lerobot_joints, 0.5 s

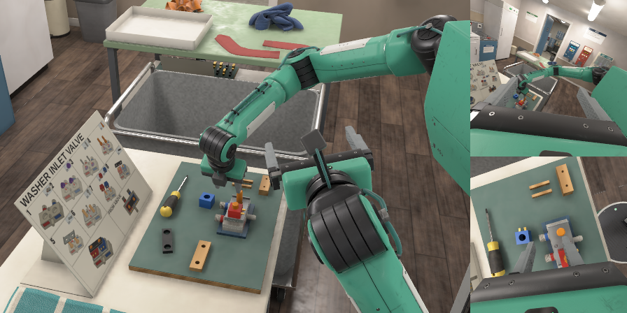R joints 49 49 -68 94 57 -104 -17, 521 -384 127, -22 -35 -91, -86 52 1, 49. L joints 44 22 -6 109 -66 86 -19, 518 124 595, -14 -99 -7, -97 12 21, 110. Torso joints 861. Base. Camera 786 742 1028, -20 -80 -57, -98 22 4
{"right_j1.pos": 48.6, "right_j2.pos": 49.4, "right_j3.pos": -68.4, "right_j4.pos": 94.5, "right_j5.pos": 56.6, "right_j6.pos": -104.3, "right_j7.pos": -17.1, "right_grip.pos": 45, "left_j1.pos": 44.0, "left_j2.pos": 22.3, "left_j3.pos": -5.5, "left_j4.pos": 108.9, "left_j5.pos": -65.6, "left_j6.pos": 85.6, "left_j7.pos": -19.1, "left_grip.pos": 100, "t1.pos": 861.4, "forward.pos": 0.0, "left.pos": 0.0, "turn_left.pos": 0.0}

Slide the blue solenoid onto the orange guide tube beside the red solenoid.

{"right_j1.pos": 49.3, "right_j2.pos": 48.5, "right_j3.pos": -63.6, "right_j4.pos": 77.0, "right_j5.pos": 79.1, "right_j6.pos": -104.5, "right_j7.pos": 26.1, "right_grip.pos": 45, "left_j1.pos": 44.0, "left_j2.pos": 22.3, "left_j3.pos": -5.5, "left_j4.pos": 109.0, "left_j5.pos": -65.6, "left_j6.pos": 85.6, "left_j7.pos": -19.0, "left_grip.pos": 100, "t1.pos": 860.7, "forward.pos": 0.0, "left.pos": -0.1, "turn_left.pos": 0.0}
